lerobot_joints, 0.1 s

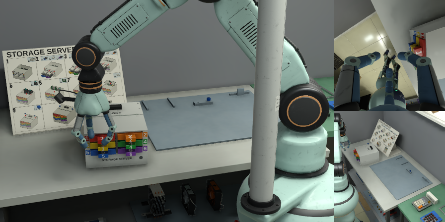R joints -42 31 95 -5 50 126, 397 348 161, 1 -1 -100, 15 -99 1, 45, tips 0 -32 146, 26 15 147, -26 15 147. Torso joints 317. Base. Camera -541 931 763, 67 -61 -43, -66 -75 2
{"j1.pos": -41.7, "j2.pos": 30.9, "j3.pos": 95.5, "j4.pos": -4.9, "j5.pos": 50.1, "j6.pos": 126.1, "grip.pos": 32, "thumb_x.pos": 0.0, "thumb_y.pos": -31.7, "thumb_z.pos": 146.4, "index_x.pos": 26.0, "index_y.pos": 15.2, "index_z.pos": 146.5, "middle_x.pos": -26.3, "middle_y.pos": 15.0, "middle_z.pos": 146.8, "t1.pos": 317.3, "forward.pos": 0.0, "left.pos": 0.0, "turn_left.pos": 0.0}

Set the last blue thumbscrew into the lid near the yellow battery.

{"j1.pos": -42.7, "j2.pos": 26.7, "j3.pos": 107.7, "j4.pos": -11.8, "j5.pos": 41.6, "j6.pos": 129.2, "grip.pos": 72, "thumb_x.pos": 0.0, "thumb_y.pos": -60.0, "thumb_z.pos": 146.4, "index_x.pos": 51.5, "index_y.pos": 30.4, "index_z.pos": 146.4, "middle_x.pos": -51.8, "middle_y.pos": 30.0, "middle_z.pos": 146.7, "t1.pos": 317.3, "forward.pos": 0.1, "left.pos": -0.2, "turn_left.pos": 0.0}
